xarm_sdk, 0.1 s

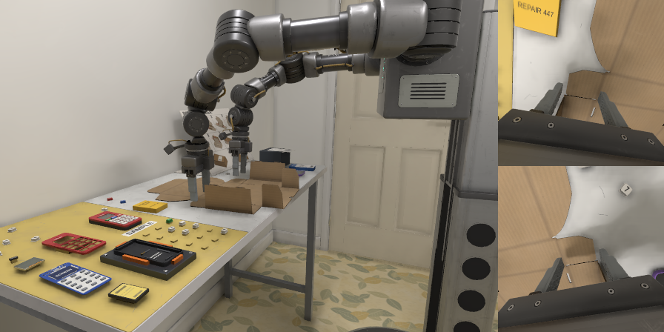R 612 -146 38, 0 7 -100, -3 -100 -7, 66. L 622 167 38, 0 -7 -100, -3 -100 7, 66. Base. Camera 185 1013 308, 31 -93 -20, -95 -32 0
right.set_servo_cartesian([612.4, -146.1, 38.2, -176.0, -0.1, -1.7])
right.set_gripper_position(513)
left.set_servo_cartesian([621.8, 167.1, 38.3, 175.8, 0.0, -1.5])
left.set_gripper_position(512)
base.move(0.0, 0.0, 0.0)

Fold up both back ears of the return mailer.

right.set_servo_cartesian([613.8, -146.8, 29.1, -176.0, -0.1, -1.7])
left.set_servo_cartesian([622.1, 166.6, 29.2, 175.8, -0.1, -1.5])
